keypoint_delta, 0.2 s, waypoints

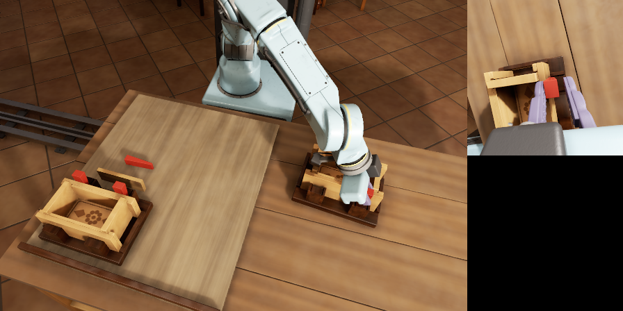R 291 593 382, 52 84 -15, -36 6 -93, 25. Camera 689, 0 78 62, 100 0 0

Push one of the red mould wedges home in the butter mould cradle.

R500499500500500500500500500
